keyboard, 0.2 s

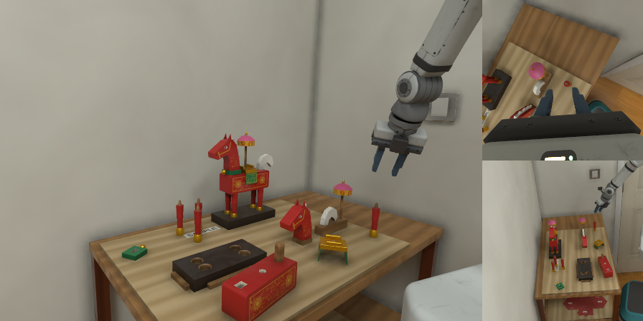R 378 147 775, -2 90 44, 94 16 -28, 38. Camera 1177, 0 17 99, 100 -2 0

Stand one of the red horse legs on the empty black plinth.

> a1 f27 s5 k5 e2 l4
